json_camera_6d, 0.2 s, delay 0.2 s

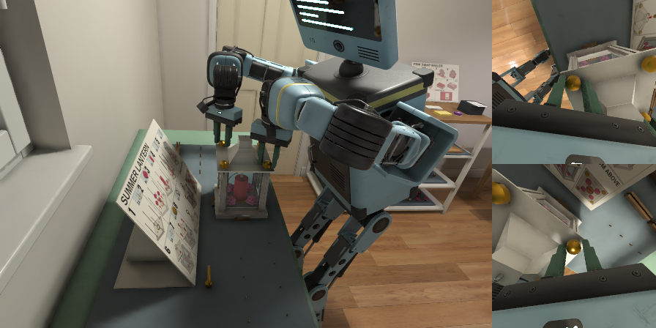R -78 -76 970, -8 86 51, -85 -33 42, 31. L 64 -6 878, -8 85 52, -93 -26 28, 31. Base. Camera 1514, 8 -86 -51
{"right": {"position": [-0.078, -0.076, 0.970], "rotation": [-0.527, 0.392, -0.754, -0.846, -0.330, 0.420], "gripper": 0.031}, "left": {"position": [0.064, -0.006, 0.878], "rotation": [-0.368, 0.455, -0.811, -0.926, -0.258, 0.275], "gripper": 0.031}, "base": [0.000, 0.000, 0.000]}

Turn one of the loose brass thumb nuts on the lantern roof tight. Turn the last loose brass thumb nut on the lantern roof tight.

{"right": {"position": [-0.078, -0.076, 0.970], "rotation": [-0.176, 0.486, -0.856, -0.980, -0.167, 0.107], "gripper": 0.031}, "left": {"position": [0.064, -0.006, 0.878], "rotation": [0.002, 0.516, -0.856, -0.996, -0.072, -0.046], "gripper": 0.031}, "base": [0.000, 0.000, 0.000]}
